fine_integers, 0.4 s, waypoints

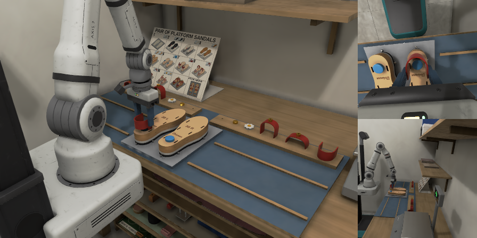R 364 82 859, 0 0 -100, 5 100 0, 50. Base. Camera -320 -633 1390, 68 56 -48, 62 -78 -3
36386,8220,85882,-806,-31366,13,5004,0,0,0

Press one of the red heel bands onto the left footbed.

36406,8246,84971,-808,-31410,-74,4056,3,0,0
